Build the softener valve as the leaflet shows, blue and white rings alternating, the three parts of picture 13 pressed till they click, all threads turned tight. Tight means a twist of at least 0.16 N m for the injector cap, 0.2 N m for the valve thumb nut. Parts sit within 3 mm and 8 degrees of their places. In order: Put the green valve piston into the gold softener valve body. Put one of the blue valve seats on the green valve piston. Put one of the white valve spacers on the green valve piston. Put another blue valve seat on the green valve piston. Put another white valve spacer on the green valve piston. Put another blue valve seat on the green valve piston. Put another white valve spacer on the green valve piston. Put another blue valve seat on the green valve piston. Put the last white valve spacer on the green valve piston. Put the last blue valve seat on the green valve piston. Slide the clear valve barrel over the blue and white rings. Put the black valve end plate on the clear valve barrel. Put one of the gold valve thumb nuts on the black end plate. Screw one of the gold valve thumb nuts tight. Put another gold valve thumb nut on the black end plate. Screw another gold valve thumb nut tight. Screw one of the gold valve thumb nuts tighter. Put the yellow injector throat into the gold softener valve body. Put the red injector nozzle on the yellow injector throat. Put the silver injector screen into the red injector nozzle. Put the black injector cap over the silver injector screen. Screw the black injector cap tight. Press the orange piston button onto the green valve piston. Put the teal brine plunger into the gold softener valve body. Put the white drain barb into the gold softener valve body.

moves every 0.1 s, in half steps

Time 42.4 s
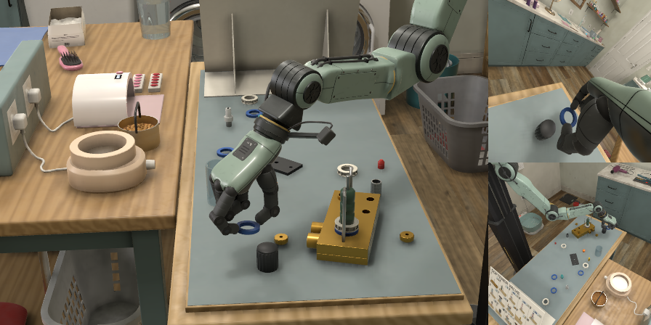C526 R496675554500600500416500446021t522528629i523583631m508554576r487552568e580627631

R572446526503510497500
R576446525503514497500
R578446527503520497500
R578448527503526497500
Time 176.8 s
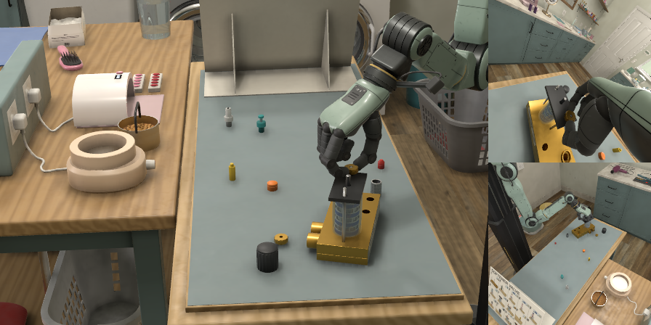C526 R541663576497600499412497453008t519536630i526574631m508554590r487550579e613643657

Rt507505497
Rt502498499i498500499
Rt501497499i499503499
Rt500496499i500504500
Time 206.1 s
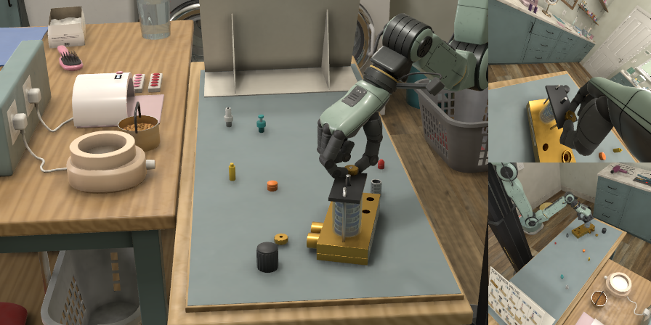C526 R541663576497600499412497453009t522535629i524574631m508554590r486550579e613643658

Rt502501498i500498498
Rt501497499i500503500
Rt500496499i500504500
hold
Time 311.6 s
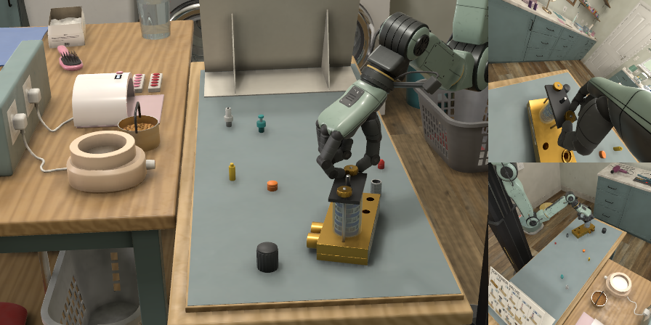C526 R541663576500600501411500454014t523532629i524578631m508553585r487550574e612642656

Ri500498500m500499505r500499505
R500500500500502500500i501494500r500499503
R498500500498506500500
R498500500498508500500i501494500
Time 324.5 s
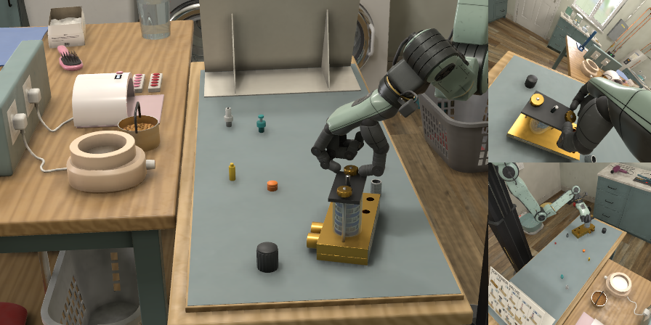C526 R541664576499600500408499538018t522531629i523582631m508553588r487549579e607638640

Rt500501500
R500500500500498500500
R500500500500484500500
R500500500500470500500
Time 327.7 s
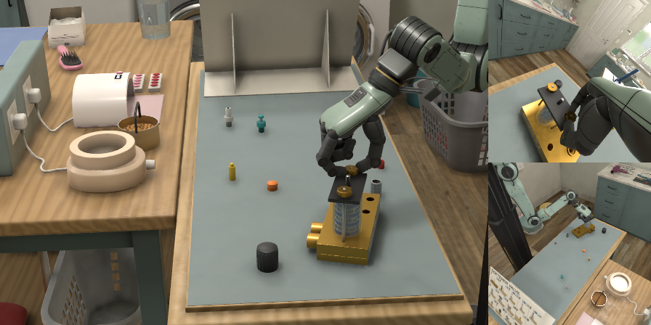C526 R541664576500600500403500477008t521535629i524572630m508552584r487548575e612642653

Rm500500496r500500497
Rm500500496r500501497
Rt505517492m500500496r500501497
R500500502500504500500
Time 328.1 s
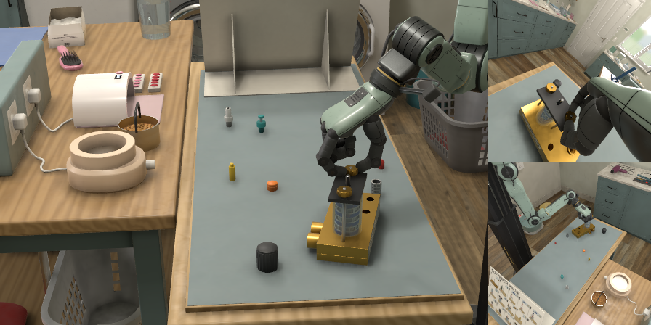C526 R541664576500600500402500480008t520536629i524572631m508552578r487549571e611642653

R500500502500516500500m500501497r500501497
R500500502500530500500
R500500502500538500500
R500500502500536500500m500501499r500502499
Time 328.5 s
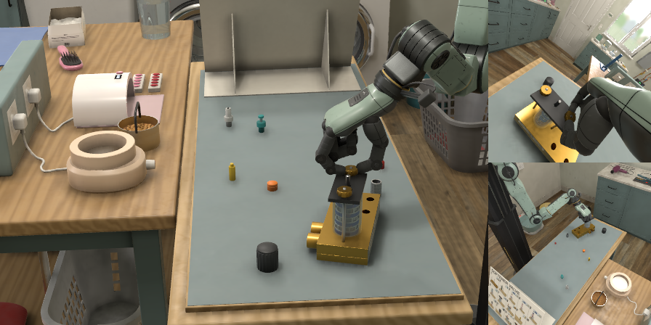C526 R541664576500600500400500500008t521536629i524572631m508553576r487550568e610641649

R500500500500522500500
hold
hold
R500500500500516498500
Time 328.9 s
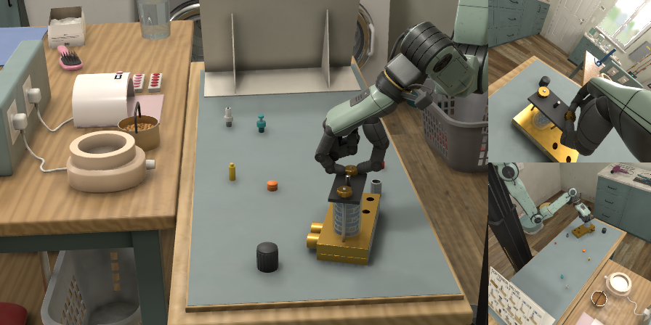C526 R541664576499600499401500511009t520536629i524572631m508554575r487552567e610641647

R502500500500534498500
R502500500502538500500
R502500500502536500500
R500500500500522500500
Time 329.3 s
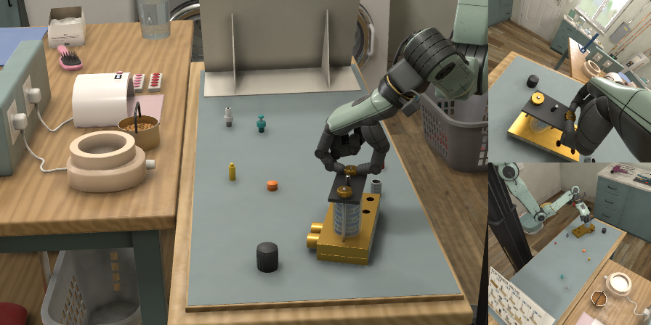C526 R541664576499600500407499537009t520536629i524572631m508554575r487552567e608639641

R500500500
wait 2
Rt503509496i501491496
Rt500501500i500499500
Rt500499500i501500500
Ri501500500
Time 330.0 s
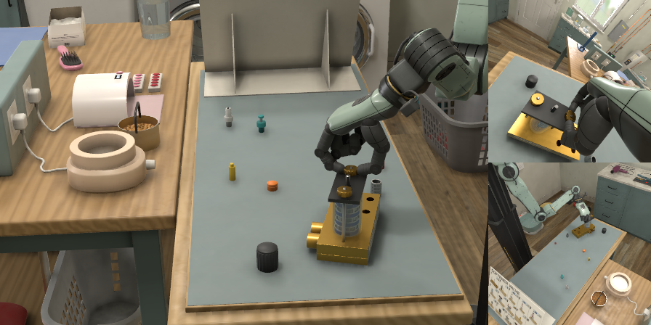C526 R541663576499600500407499538011t520535629i525575632m508554575r487552567e607638640

Rt501499499i500500499
R500500500t500499499
Rt501495500i499504499m500500501r500500501
Rt502493500i499508499m500499506r500498505
Rt502496500i498507499m500499507r500499506
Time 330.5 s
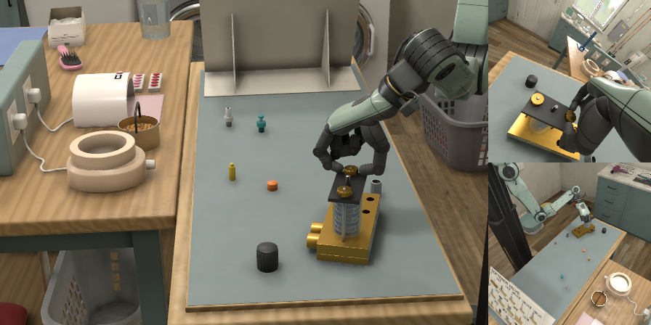C526 R541664576499600500407499538018t521529629i524579630m508554578r487551569e607638640

Rt501500500i499503500m500500507r500499506
Rt501503500i500499500m500500507r500499506
Rm500499506r500498505
Rt500502500m500499504r500498504
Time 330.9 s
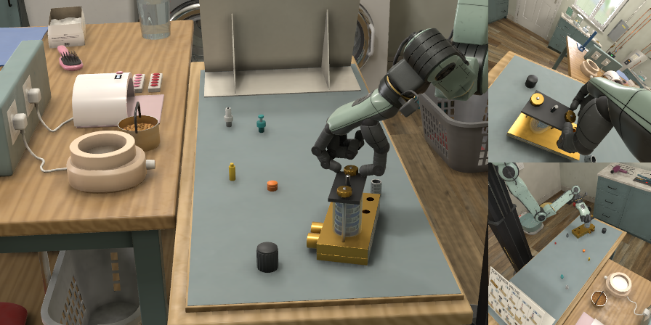C526 R541663576499600500407499538018t522530629i523581630m508553587r487549578e607638640

Rt500501500
Rt500501500m500500501
R500500500500492500500
R500500500500476500500
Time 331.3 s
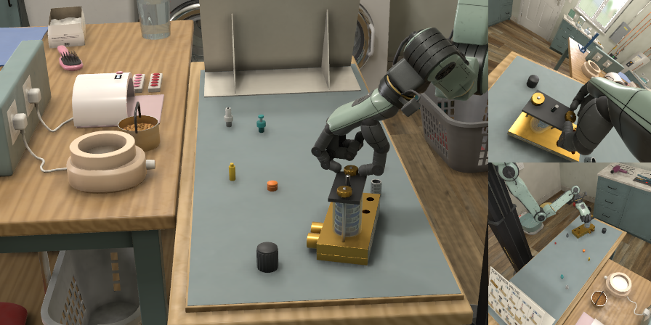C526 R541663576499600500406499533016t522532629i523581630m508552589r487548579e607638641

R500500502500466500500
R498500501500462500500
R498500500500462500500
R500500500500462500500
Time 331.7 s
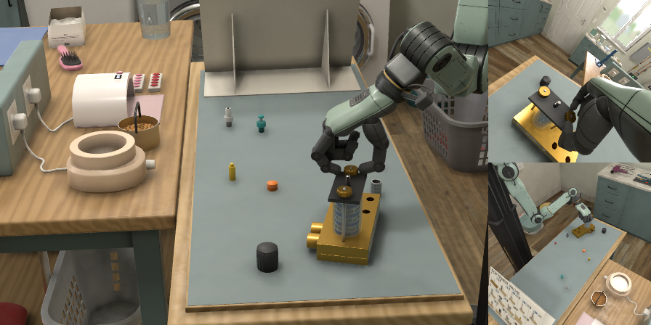C526 R541663576500600500400500504016t522532629i523581630m508552589r487548579e610640647

R498500500498462500500
R498500500498464500500
R500500500498464500500
R500500500500462500500
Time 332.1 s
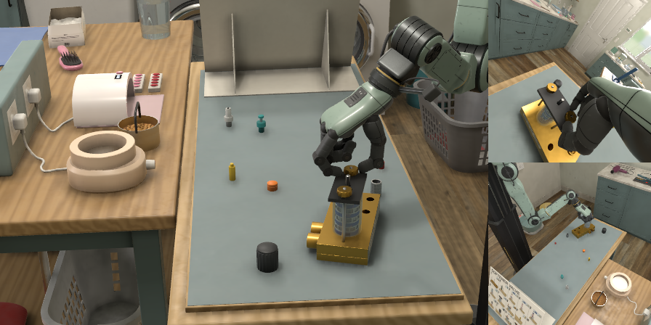C526 R541664576500600500403500475016t522532629i523581630m508552589r487548579e611642653

R498500500500462500500
R498500500498464500500
R498500500498464501500
R498500500498462501500
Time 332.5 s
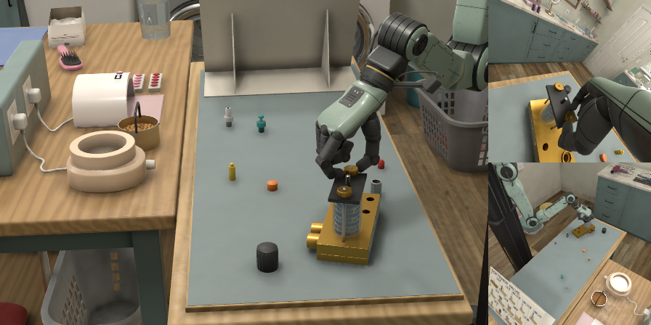C526 R541664575500600500415500448016t522531629i523581630m508552589r487548579e612642657

R500500502500472500500
R500500502500488500500
hold
hold
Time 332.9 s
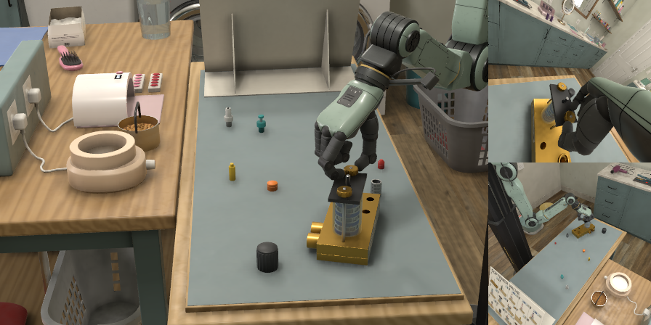C526 R540664576499600500420499440016t522531629i523581630m508552589r487548579e612643658

hold
R500500500500504500500t500503500i500497501
R500500500500508498500t500505500i500496501
R500500500500508498500t500503500i500495500
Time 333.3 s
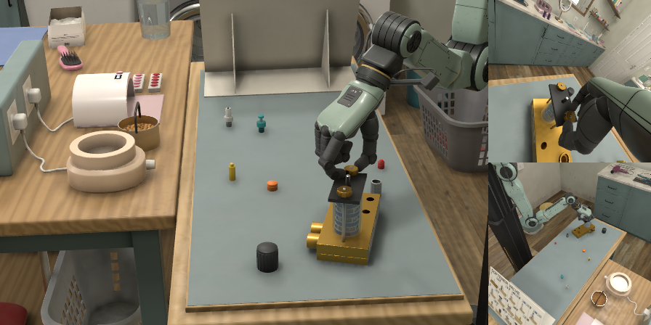C526 R541663576500600500418500443013t522533629i523578631m508552589r487548579e612642657

Rt500499500i501494500
R500500500500504500500i501495500
R498500500500506500500i501495500
R500500500500512500500t501507497i501495497m500500499r500500499
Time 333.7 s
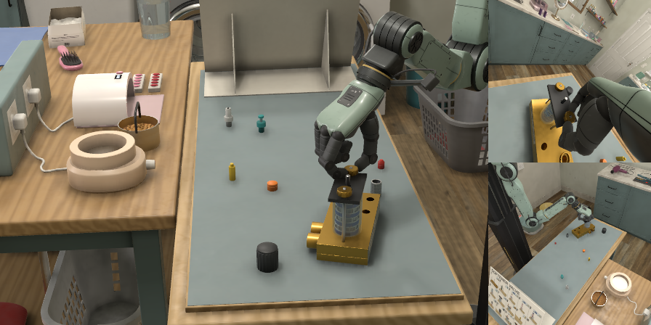C526 R540663576500600500415500447012t522532629i524573631m508552589r487548579e612642657

R502500500500518500500t502514495i502490494m500500496r500500497
R502500500500526500500t503519492i503485491r500500496
R500500500500534500500m500500496r500500496
R500498500500538500500t503518492i502483491m500500496r500500497
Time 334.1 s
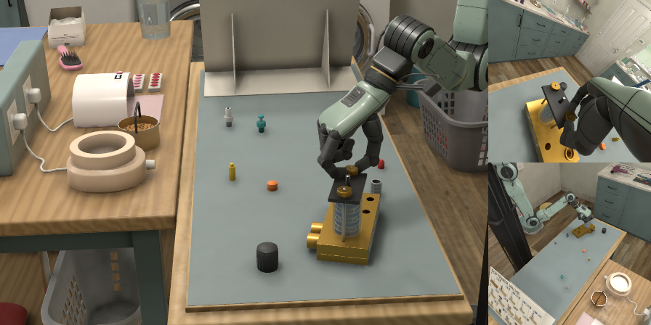C526 R541664576500600499406500467008t521536628i525573630m508553584r487548575e612642656

R500498498502536500500m500500496r500500497
R499498498502522500500m500500496r500501497
R498498500
R498498500500502500500m500500496r500501497
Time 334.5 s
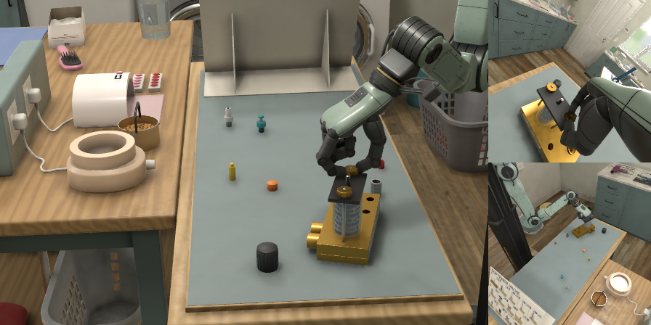C526 R541664576500600500402500480008t520536628i524573630m508553580r487549571e611642653

hold
Rt505518492m500501497r500501497
R498498500500502500500
R498498500500516500500
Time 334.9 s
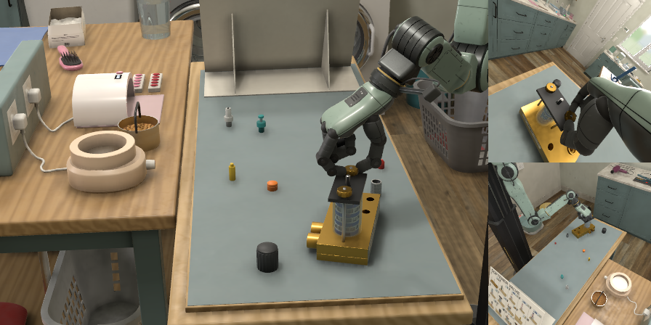C526 R541664576500600500402500482008t521536629i524573630m508554576r487550568e611642653

R500500500500532500500r500502499
R500500500500538500500
R500498500500536500500
R498498500502522500500
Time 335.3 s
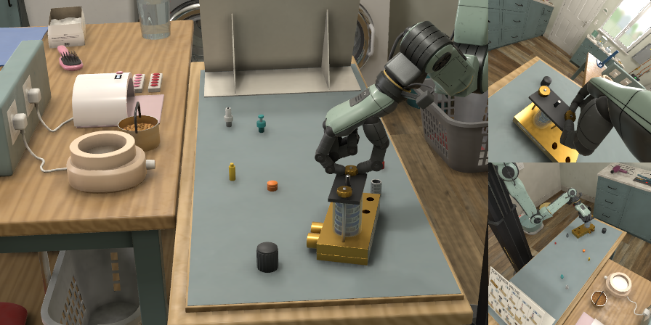C526 R541664576499600499400499508008t521536629i524573631m508554576r487552567e610641648

hold
hold
R498500500500518498500
R500500500500534500500
